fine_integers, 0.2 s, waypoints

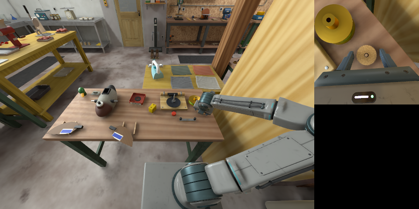R 495 -162 23, 40 -26 -88, -56 -83 -1, 68. Camera 18 151 602, 68 0 -73, 1 -100 0
49457,-16208,2349,27952,-8605,7110,6800

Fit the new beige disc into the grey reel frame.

49467,-16167,2282,27950,-8516,7197,4800
